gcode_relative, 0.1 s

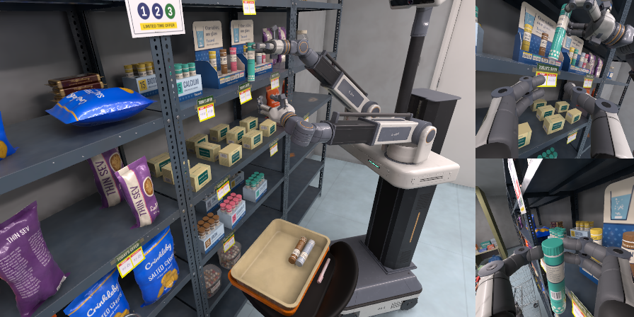R 706 -18 1571, 96 26 8, 27 -96 -10, 23, tips 0 -22 129, 12 18 130, -12 18 130. L 669 110 1389, 20 -95 24, -97 -16 17, 29, tips 0 23 146, 12 -23 146, -12 -24 146. Camera 971 1102 1657, -16 -88 -45, -98 20 -4

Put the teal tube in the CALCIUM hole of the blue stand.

T1 G91 G1 X7.9 Y-9.2 Z5.5 A0.4 B-1.4 C0.6 S8.3
T2 G91 G1 X-2.1 Y6.4 Z-14.9 A1.5 B2.5 C2.8 S21.6
T2 M100 (thumb) 0.0 -1.5 0.0
T2 M100 (index) 0.0 1.8 0.0
T2 M100 (middle) 0.0 1.1 0.0
